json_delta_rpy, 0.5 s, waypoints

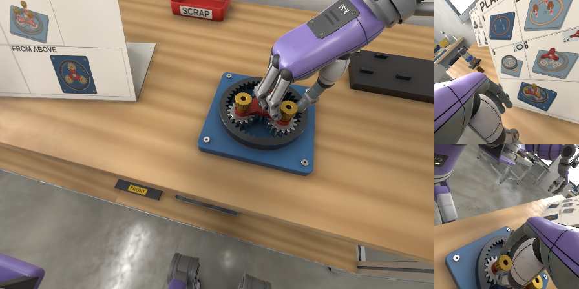R 413 -33 68, 0 0 -100, -44 90 0, 26, tips 15 26 124, 24 66 126, 6 66 125, -10 40 66. L 291 539 112, 0 0 -100, -50 -86 0, 36, tips 15 -21 124, 24 -72 125, 6 -72 125, -10 -40 66. Base. Head 15 60. Camera 189 18 302, 49 13 -86, 26 -96 0

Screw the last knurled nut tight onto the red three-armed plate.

{"right": {"position": {"x": 0.1, "y": 0.1, "z": 0.0}, "rotation": {"roll": -0.3, "pitch": -0.1, "yaw": -18.3}, "grip": 0.07, "thumb": {"thumb_x": 0.9, "thumb_y": 7.4, "thumb_z": -1.3}, "index": {"index_x": -0.7, "index_y": -5.5, "index_z": -1.0}, "middle": {"middle_x": -0.1, "middle_y": -5.5, "middle_z": -0.3}, "ring": {"ring_x": 0.0, "ring_y": -0.2, "ring_z": -0.1}}, "left": {"position": {"x": -0.3, "y": -0.1, "z": 0.0}, "grip": 0.37, "thumb": {"thumb_x": -0.2, "thumb_y": 0.2, "thumb_z": 0.0}, "index": {"index_x": -0.5, "index_y": -0.6, "index_z": 0.0}, "middle": {"middle_x": -0.7, "middle_y": 0.4, "middle_z": -0.7}, "ring": {"ring_x": 0.0, "ring_y": 0.0, "ring_z": 0.1}}, "base": {"forward": -0.1, "left": 0.0, "turn_left": 0.0}}
